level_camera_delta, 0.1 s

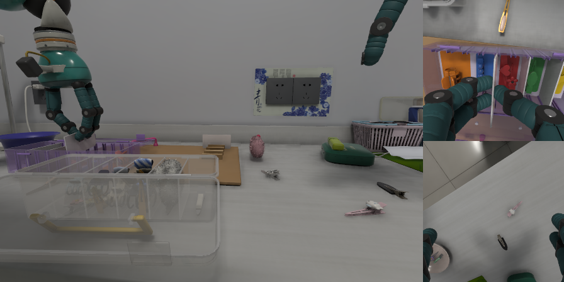R 226 -58 179, 0 100 0, -82 0 57, 126, tips 0 -75 146, 12 74 147, -12 74 147. L -262 53 399, 8 99 9, -99 7 7, 0, tips 0 8 145, 12 -7 146, -12 -7 146. Base. Head 34 10. Camera 885, 0 17 98, 100 0 0

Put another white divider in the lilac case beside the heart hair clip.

L500506502497500501500t500493497i500504498m500505498
